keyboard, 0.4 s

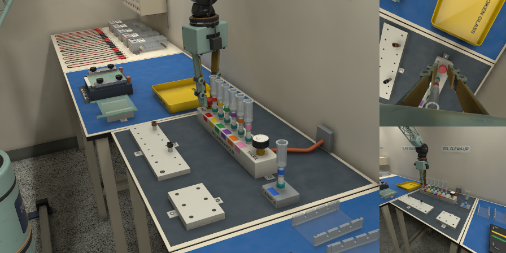R 26 512 1268, 0 100 1, 81 -1 59, 34. Base. Camera 600, -3 44 90, 100 7 0

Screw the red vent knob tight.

> q9 x12
